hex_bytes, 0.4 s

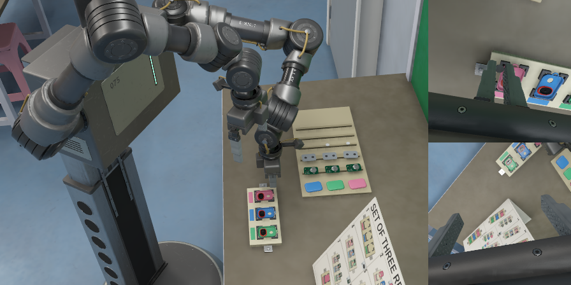R -15 928 994, 0 100 0, 52 0 85, 110. L 38 1298 1202, 0 100 0, -1 0 -100, 12. Camera 1349, -7 68 73, 99 11 0

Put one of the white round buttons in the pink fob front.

8008008008008008000007558F3892800800800E7D
